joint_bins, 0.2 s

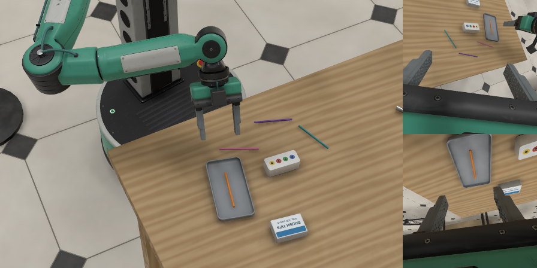R joints 76 47 -73 109 -129 95 -99, 652 -270 143, 48 -22 -85, 42 91 1, 70. L joints 56 36 -24 124 -108 90 36, 556 133 317, 50 -62 -61, -56 -76 31, 110. Torso joints 619. Camera 1391 -846 1394, -49 34 -80, 58 81 0

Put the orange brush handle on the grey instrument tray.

done
